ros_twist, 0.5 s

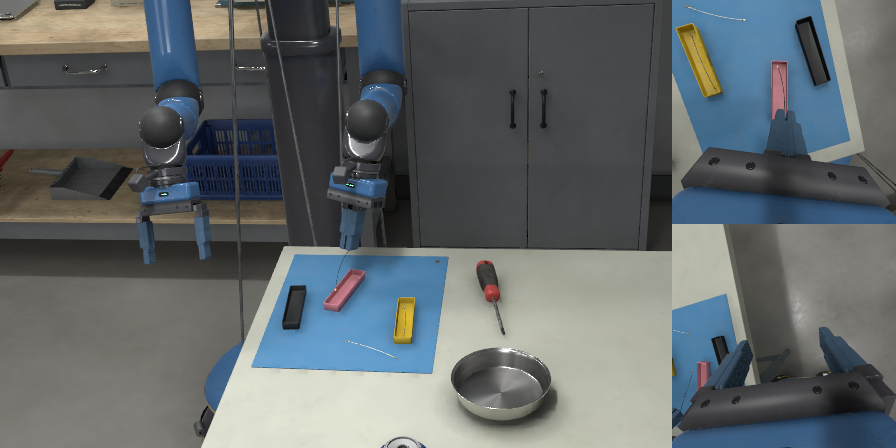R 580 -76 124, 42 12 -90, 0 -99 -13, 94. L 455 205 84, 34 -15 -93, -40 -92 1, 2. Base. Camera 2025 576 1019, -85 -21 -48, -20 98 -8

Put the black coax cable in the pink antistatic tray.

right_twist: {linear: {x: 0.000, y: 0.000, z: 0.000}, angular: {x: 0.00, y: 0.00, z: 0.00}}
right_gripper: {position: 0.094}
left_twist: {linear: {x: 0.000, y: 0.003, z: -0.070}, angular: {x: 0.02, y: -0.01, z: 0.05}}
left_gripper: {position: 0.000}
cmd_vel: {linear: {x: 0.000, y: 0.000}, angular: {z: 0.000}}
